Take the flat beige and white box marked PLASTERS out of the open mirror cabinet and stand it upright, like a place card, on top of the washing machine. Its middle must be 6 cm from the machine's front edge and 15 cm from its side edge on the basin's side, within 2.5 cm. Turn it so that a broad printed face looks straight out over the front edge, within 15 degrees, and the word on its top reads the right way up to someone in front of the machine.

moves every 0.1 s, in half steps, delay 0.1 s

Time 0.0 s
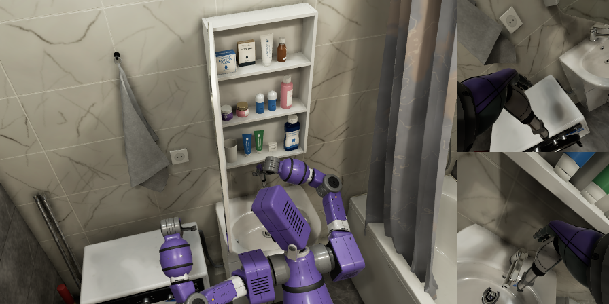C540 R519838591500600500477500597096t515488623i521606624m504606625r487607622e594819558 L425822497500600500523500403096t515512623i521394624m504394625r487393622e445816415

hold
Lm500502500
Li498500500m500519499r500511501
Li496500500m500544485r500542494
Li495500500m502555462r502563467
Lm502540457r503550448
Li498500500m502517470r502522457
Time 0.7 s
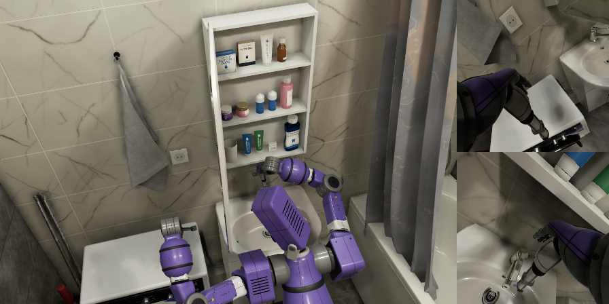C540 R518838591500600500477500597096t515488623i521606624m504606625r487607622e594819558 L425822497500600500523500403076t515512623i517395624m505448599r488451602e445816415

Lr501502478
Lm500501494r500500492
Lm500500495r500500496
R512502496 L502506512504500502500
R532504492500500502500 L504516532508498504500
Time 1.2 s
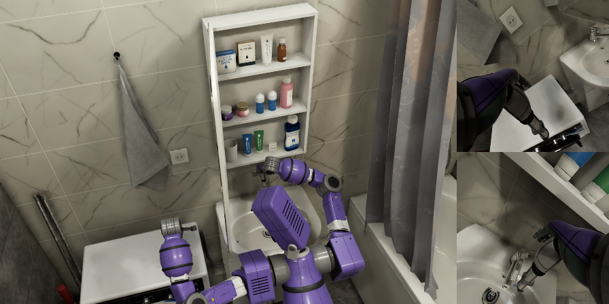C540 R519838591500600500477500597096t515488623i521606624m504606625r487607622e594819558 L425822497500600500523500403072t515512623i515394624m506457575r490460566e445816415

R556506486 L504528552514494504500
R574508480500500502500 L506538566518494506500
R584510478500502504500 L506544576524494508500
R594510474500502504500 L510552586528494508500
R600510472500500504500 L516556590532496504500
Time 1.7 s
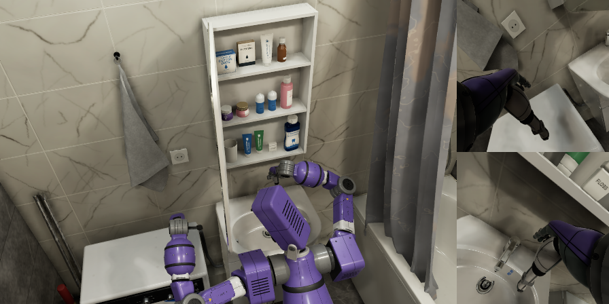C540 R539840586497600501478498598096t515488623i521606624m504606625r487607622e615823556 L426833517493598518527520406072t515512623i515394624m506457574r490460566e441820417

R598508470500500504500 L518554590534500502500
R598506468 L522550586536506498500
R598506466500502502500 L526548582536512492500
R598502462500502504500 L528544578534516488500
R594500460 L528540572532518488500
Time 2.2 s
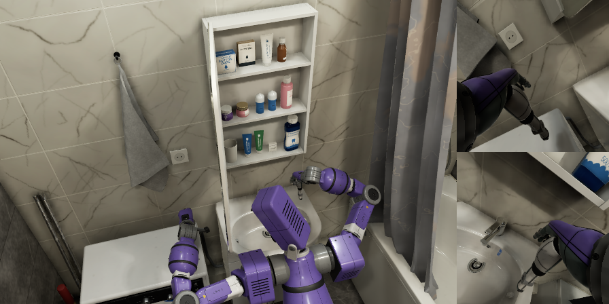C540 R563842578493600503479496598096t515488623i521606624m504606625r487607622e636829548 L432845538498589545524544413072t515512623i515394624m506457574r490460566e437825421

R592496456498500502500 L530540568530520486500
R590492454500500504500 L534538564528522486500
R588490450500500504500 L538540560526522486500
R586488446500502504500 L542540556524524484500
R588486444500502506500 L546538556524526484500
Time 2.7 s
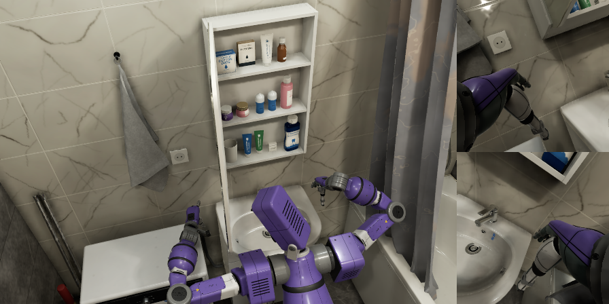C540 R590840564489599504480494598096t515488623i521606624m504606625r487607622e662835523 L444855558523572566514564425072t515512623i515394624m506457574r490460566e428835435

R586484442 L548534554526524484500
R584482440500500504500 L552526546524524484500
R580482442500500504500 L556516536520524484500
R584482440500502506500e522528400 L558508522514524484500
R584482440e512532410 L552500506506522488500
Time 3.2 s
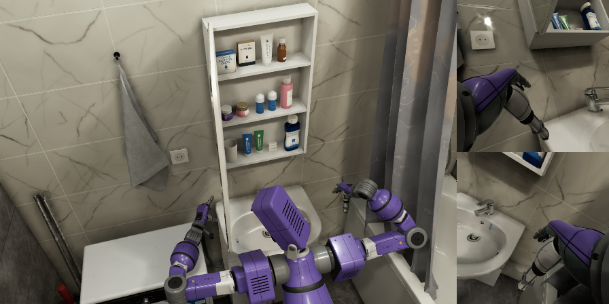C540 R610836549485599505481492598096t515488623i521606624m504606625r487607622e671839499 L458861569547554570508576435072t515512623i515394624m506457574r490460566e424843447

R580482440500500504500e504532424 L542496496500520494500
R578482440498500504500e500528428 L538496494496518496500e500506506
R568484448498500504500e496516432 L536496496494516496500e500504504
R558486458500500502500e496510444 L536498498494514496500e500504508
R546490466500502502500 L538498502492514496500
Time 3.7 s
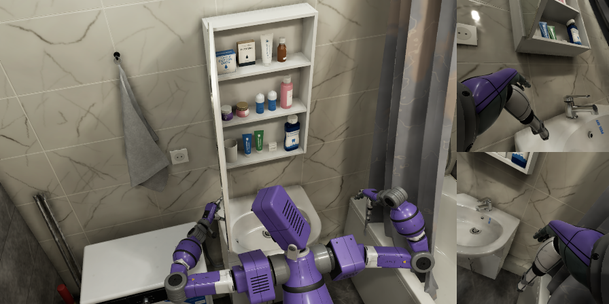C540 R630831534480598505482491598096t515488623i521606624m504606625r487607622e673847477 L470860568561552560502575433072t515512623i515394624m506457574r490460566e423846453

R534492476 L542500506490516494500
R522496484 L556498514490518492500
R508498494 L570496520488520490500
R502500500 L586492526488520490500
L600488532488518490500
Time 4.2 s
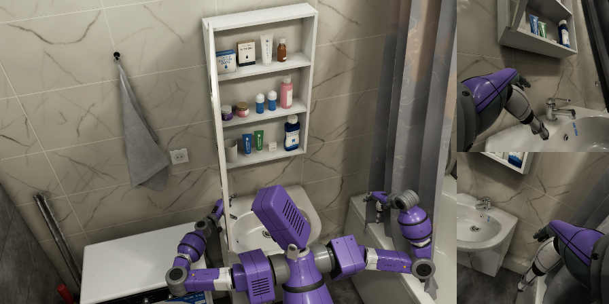C540 R636830529480598505483491598096t515488623i521606624m504606625r487607622e672849471 L488859571574552542494567426072t515512623i515394624m506457574r490460566e423850466

L602482534490512490500
L604476532490508490500
L606474528490502492500
L604474524492494494500
L602474520492488496500e528472578
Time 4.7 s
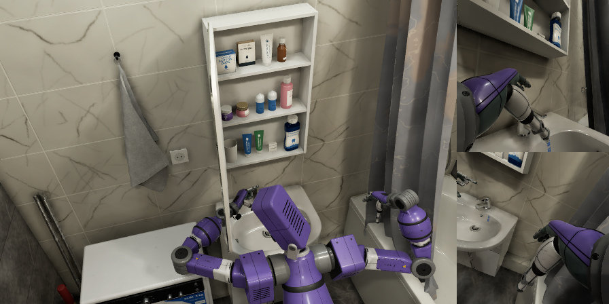C540 R636830529480598505483491598096t515488623i521606624m504606625r487607622e672848471 L514853579580549533494561421072t515512623i515394624m506457574r490460566e426846485

L598478516490486496500e534474578
L594486512490484496500e544478580
L594484510492484496500
L590486508492482496500
L590484506494482494500e568490580
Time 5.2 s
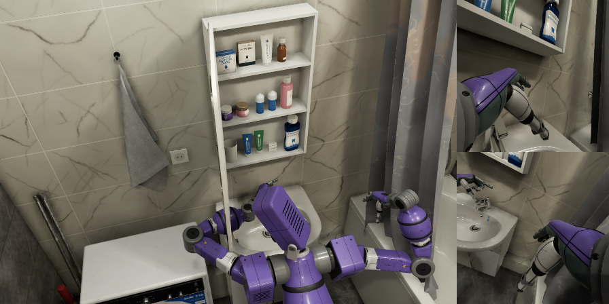C540 R636830529480598505483491598096t515488623i521606624m504606625r487607622e672849472 L540848583578549539508555417072t515512623i515394624m506457574r490460566e437840507

L592480504498480492500e578492580
L592472502500480488500e592494578
L592462498502478484500e602500574
L590454494504478480500e610498566
L586442490510476476500e616498558
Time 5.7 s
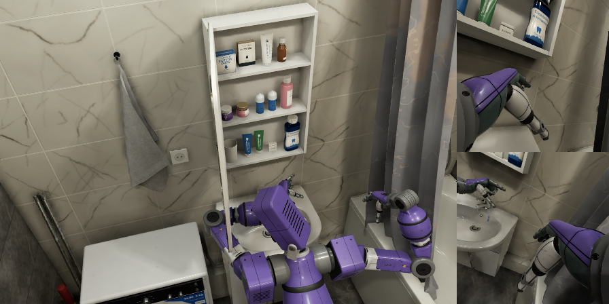C540 R636830529480598505483491598096t515488623i521606624m504606625r487607622e672849472 L567839584574540554532551420072t515512623i515394624m506457574r490460566e465838531

L574432490514474476500e612490544
L562424492518474478500e608484532
L544418496524476482500e592476518
L530418500528476488500e574462508
L516416504528476492500e560438496
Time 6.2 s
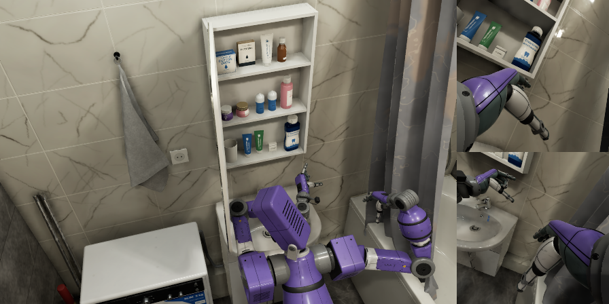C540 R636830529480598505483491598096t515488623i521606624m504606625r487607622e672849472 L582817583564515575557556440072t515512623i515394624m506457574r490460566e492832538

L506414506530476496500e544434490
L496414506530476498500e536446488
L490412508530476500500e528456488
L486408508530476500500e524462488
L480404508530476498500e522456484
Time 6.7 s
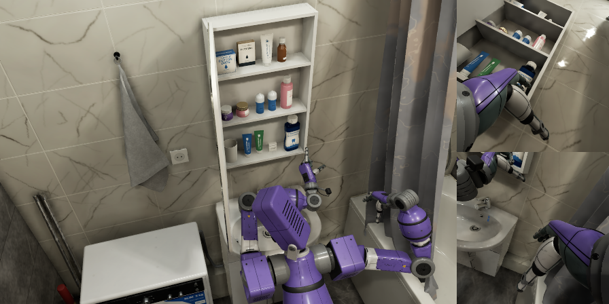C540 R636830529480598505483491598096t515488623i521606624m504606625r487607622e672849472 L580792585546491589568567472072t515512623i515394624m506457574r490460566e501817535

L476402506528476498500e518456482
L472404502526476496500e518460482
L470406500522478492500e516468484
L470416498518482490500e514470484
L470426498516484490500
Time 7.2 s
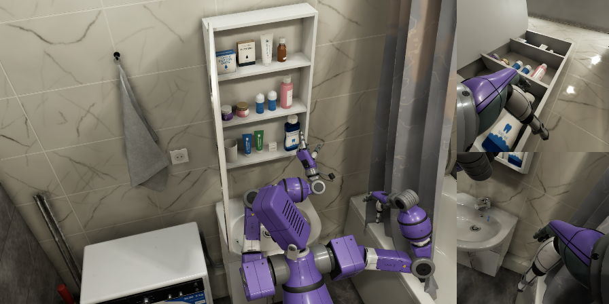C540 R636830529480598505483491598096t515488623i521606624m504606625r487607622e672849472 L573768586527470592574567500072t515512623i515394624m506457574r490460566e505809532

L474440496512486492500
L478454498508490492500
L486470498506494494500
L494488498
hold
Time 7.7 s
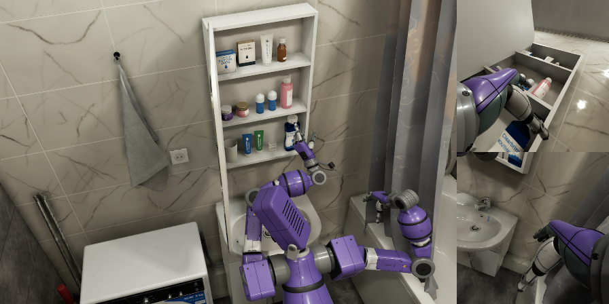C540 R636830529480598505483491598096t515488623i521606624m504606625r487607622e672849472 L567755586516461591578562513072t515512623i515394624m506457574r490460566e508804529

hold
hold
R500496500e500498492 L502498500
R500490500e498484484 L502490500e504514510
R500482498e498474480 L502480498e506524518
R500472498e500466482 L500472498e508520518
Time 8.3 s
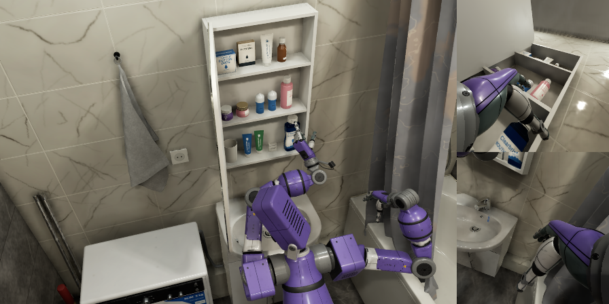C540 R636828529480598505483491598096t515488623i521606624m504606625r487607622e672846469 L567753585516461591578562512072t515512623i515394624m506457574r490460566e508807531

R500462500502500502500e500458486 L498462498502500500500e510510514
R500456500e502454490 L498456500e514504510
R500456498e502454496 L500456500e516498506
R500458500e502456496 L500460500e514492504
R500460500e502456496 L500460498e512486502
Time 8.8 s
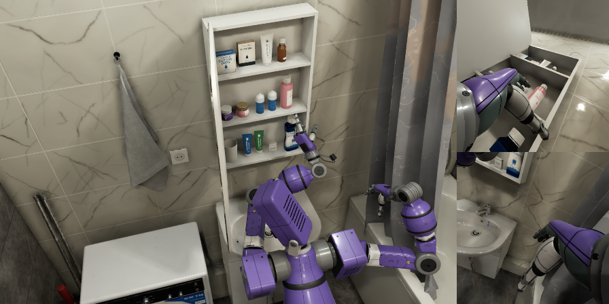C540 R636816529479598506483490598096t515488623i521606624m504606625r487607622e672834467 L567741585516461591578561513072t515512623i515394624m506457574r490460566e511807533

R500456500e502452496 L500454498e514482500
R500454500e502452496 L500454500e514480498
R500462500e502460496 L500464500e510482498
R500466500e502464496 L502466500e510480498
R500462500e502460494 L500460498502500500500e512476498
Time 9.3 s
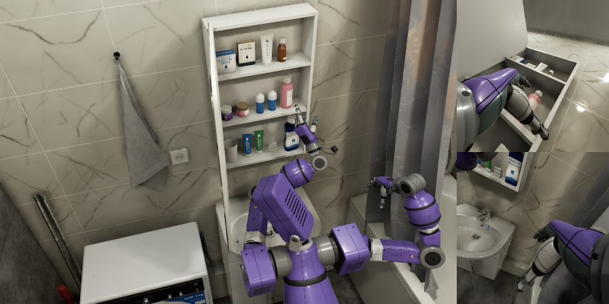C540 R636805529479598506483490598096t515488623i521606624m504606625r487607622e673822466 L567730584516460590578561513072t515512623i515394624m506457574r490460566e514802532

R500456498e502454496 L500456498e512474496
R500462498e502460494 L500462500e510476496
R500460498502500500500e502458494 L502458498e510472494
R500456500e502454492 L500454498e510468492
R500456500e502454496 L500456498e512472492
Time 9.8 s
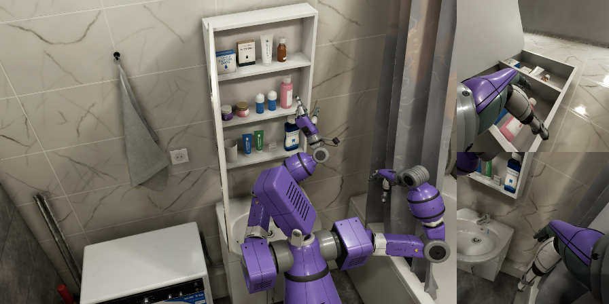C540 R636795529479598507483489598096t515488623i521606624m504606625r487607622e673813465 L567719584516460590578561513072t515512623i515394624m506457574r490460566e517796531

R500464498e502462498 L500464498e510476494
R502468498e502466494 L502468498e508476492
R500466500e502462492 L502466498502500500500e508474490
R500462500e504458494 L500462498e510472490
R500458500e504454492 L498458498e510468488
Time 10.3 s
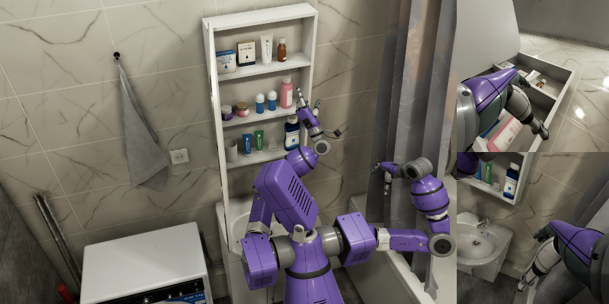C540 R637785528479598507483489598096t515488623i521606624m504606625r487607622e674802464 L567709583516459590578561514072t515512623i515394624m506457574r490460566e519789529

R500460500e504456490 L500458498e510468486
R500464498e504460488 L502464498e510470486
R500466498502500500500e504460488 L502464498e510470484
R500466498e506460488 L500466500e510472482
R500460500e506452490 L500462500e514468478
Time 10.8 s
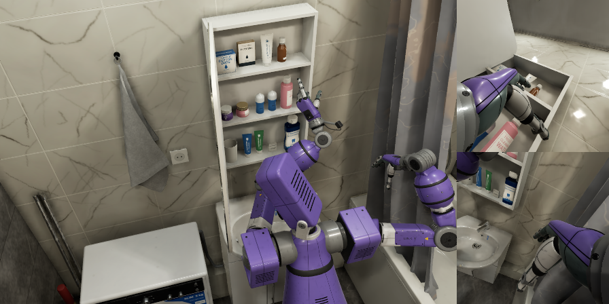C540 R637774528479597507483489598096t515488623i521606624m504606625r487607622e675788461 L567697583516459590578561514072t515512623i515394624m506457574r490460566e523779525

R500462502e508450490 L498464502e514468474
R500468502498500500500e508450486 L498470504e512466470
R500474502e508452480 L498480508498500500500e508466468
R498484504e506464486 L498494512e504476478
R498496506498500500500e502478494 L496502514496500498500
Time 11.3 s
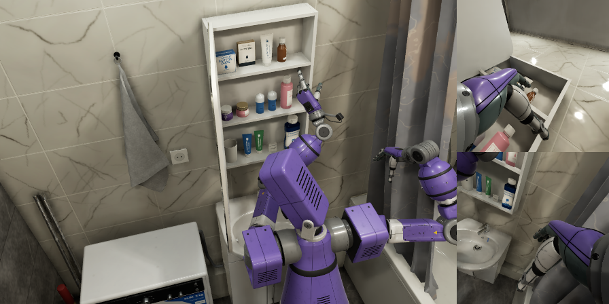C540 R637766529479598506483490598096t515488623i521606624m504606625r487607622e678775458 L567690584516459590578561514072t515512623i515394624m506457574r490460566e525770517

R498502506e500492500 L496508512
Re498498498
hold
L502494494
hold
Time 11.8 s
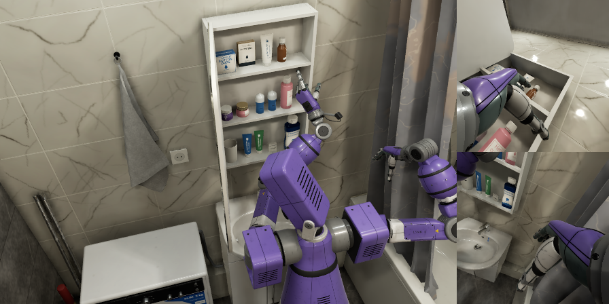C540 R636766529479598505483491598096t515488623i521606624m504606625r487607622e677774457 L566691586516461591578561513072t515512623i515394624m506457574r490460566e525770517

L500500502502500504500
L500504508506500510500e480498504
L502504508510500518500e468492506
L506500506510502522500e462486506
L514502506510502528500e458482504
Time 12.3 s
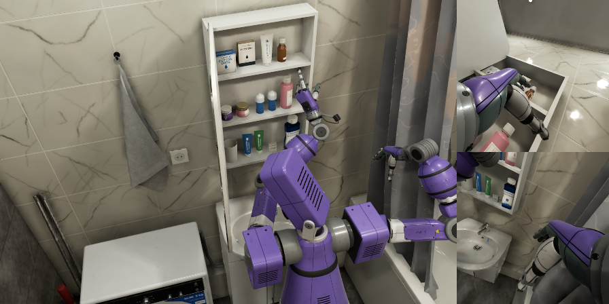C540 R636766529479598505483491598096t515488623i521606624m504606625r487607622e677774457 L567692587519458589572567516072t515512623i515394624m506457574r490460566e521770518

L518506510512502532500e456478504
L520508510510502536500e456474502
L522512512506502536500e460474500
L524510510506502536500e466468496
L526512512504502538500e468466494
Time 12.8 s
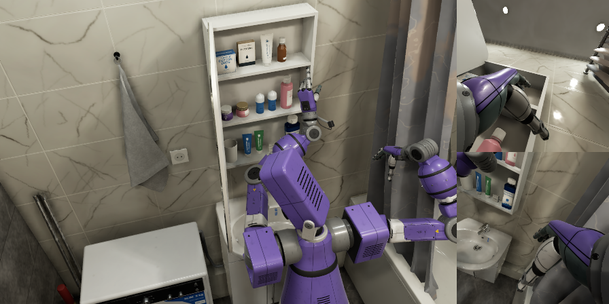C540 R636766529479598505483491598096t515488623i521606624m504606625r487607622e677774457 L574695590535460585546586522072t515512623i515394624m506457574r490460566e509762519

L524512512502502538500e472466492
L522514514500500538500
R500500500 L522512512500498538500
L524510512500498538500
L522506512500498536500
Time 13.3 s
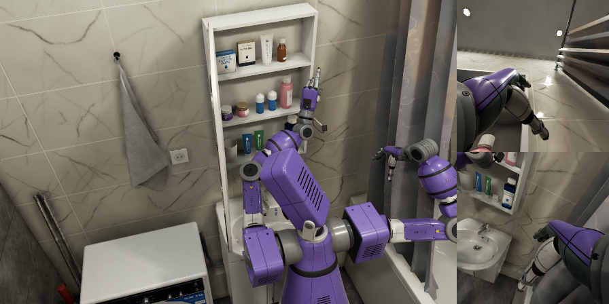C540 R636766529479598505483491598096t515488623i521606624m504606625r487607622e677774457 L580699594546472584517596523072t515512623i515394624m506457574r490460566e504757517

L520504510498498538500
L518500508498498538500e490462486
L518494504498496536500
L514482504494498536500
L510470502488500532500
